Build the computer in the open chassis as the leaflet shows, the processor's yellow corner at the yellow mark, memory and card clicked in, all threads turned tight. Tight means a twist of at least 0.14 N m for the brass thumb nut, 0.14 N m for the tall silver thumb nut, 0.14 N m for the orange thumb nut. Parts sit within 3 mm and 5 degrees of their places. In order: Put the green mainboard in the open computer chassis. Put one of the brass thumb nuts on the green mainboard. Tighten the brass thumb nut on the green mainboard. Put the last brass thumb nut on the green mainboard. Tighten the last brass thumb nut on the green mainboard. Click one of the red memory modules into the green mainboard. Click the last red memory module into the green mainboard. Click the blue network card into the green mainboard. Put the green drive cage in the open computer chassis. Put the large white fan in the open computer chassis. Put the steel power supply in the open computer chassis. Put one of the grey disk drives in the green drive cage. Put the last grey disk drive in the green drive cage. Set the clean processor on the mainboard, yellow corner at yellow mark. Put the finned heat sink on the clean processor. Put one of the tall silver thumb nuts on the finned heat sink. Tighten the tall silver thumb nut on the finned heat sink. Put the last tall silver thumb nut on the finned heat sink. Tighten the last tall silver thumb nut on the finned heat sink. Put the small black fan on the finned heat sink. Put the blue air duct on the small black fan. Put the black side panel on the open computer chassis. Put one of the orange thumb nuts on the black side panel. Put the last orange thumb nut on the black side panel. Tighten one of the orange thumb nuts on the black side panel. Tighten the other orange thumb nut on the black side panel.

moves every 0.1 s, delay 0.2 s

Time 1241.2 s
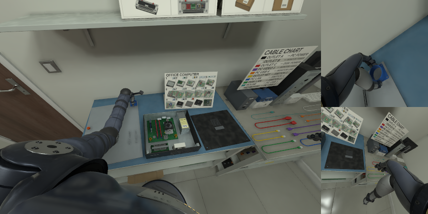C551 R629591280500600500536500593096t515488623i521606624m504606625r487607622l472604602e627552177 L443670408499600500516500401048t515485624i524423626m506422625r490459560l478460555e439622304

L538479470499524499500t500492500i499504499m500502500
L539480470499525499500i499505499r500499498l501500499
L539480470499525500500t501494499l501500498
L539480469499526500500i500504499
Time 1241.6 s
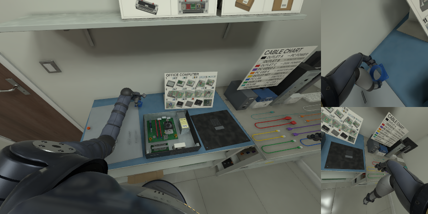C551 R629591280500600500536500593096t515488623i521606624m504606625r487607622l472604602e627552177 L459660396500600501482501402047t515484625i524422626m507422625r490459561l478460556e435626296

L539482469500526499500t501496500
L540486469500526499500t501495500
L540490468499526500500t501492499i499505500m500503499
L541494467499527500500t501490499r500499499l500499499
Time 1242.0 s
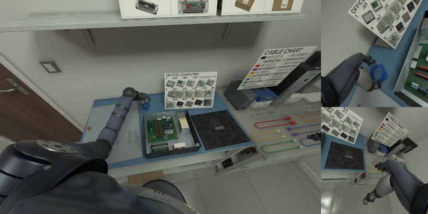C551 R629591280500600500536500593096t515488623i521606624m504606625r487607622l472604602e627552177 L476653383500600501446501416048t515485625i524423625m507423625r490459560l479460554e432627293

L542499467499527499500t500491499r500499498
L542503468499527499500t500493499
L541507469500527499500t500494500m500502500
L540511469500526499500t500495500i499504500m500501500r500500501e512502500
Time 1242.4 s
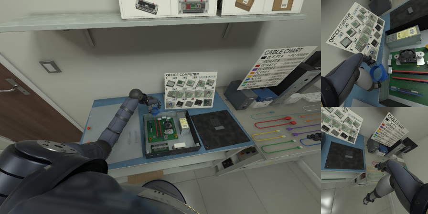C551 R629591280500600500536500593096t515488623i521606624m504606625r487607622l472604602e627552177 L494652368500600500417500444047t515484624i524422626m507423625r490458558l478459553e433627293

L537515471499523500500l500501501
L532516475499520500500t500496500r500501502
L523514482500516499500i500503499r500501502l501501502
L516509488500510499500t500497499m499500500r500501502
